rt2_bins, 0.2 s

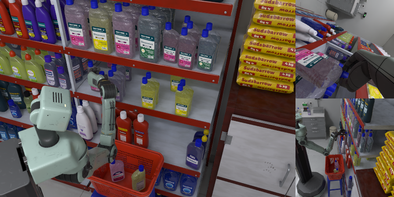R 438 558 1294, 66 71 -24, -73 68 0, 25, tips 19 36 147, 27 81 150, 5 80 150, -17 75 146. Base. Camera -6 -753 2247, 38 67 -64, 87 -50 0

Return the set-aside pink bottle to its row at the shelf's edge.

0 112 154 128 128 128 128 234 128 128 128 128 128 128 128 128 128 128 128 128 128 128 128
